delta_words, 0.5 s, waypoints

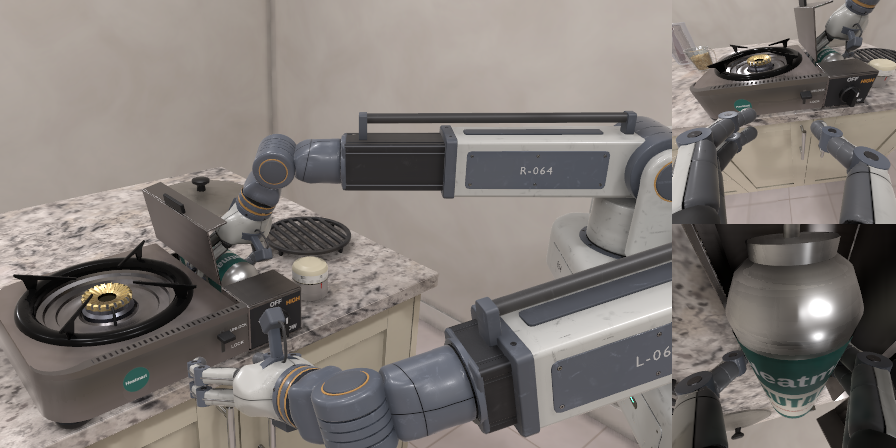R -184 497 920, -41 89 19, -75 -21 -63, 67, tips 0 -42 146, 12 40 147, -12 43 147. L -113 448 596, -56 36 75, 82 13 56, 59, tips 0 39 146, 12 -38 146, -12 -38 147. Camera 1457, 1 40 92, 100 -2 0

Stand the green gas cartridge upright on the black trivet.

R right 2 up 18 tipaway 2 tipright 2 close 16t500503500i500499500m500489499 L right 0 open 1t500500500i500500500m500500500
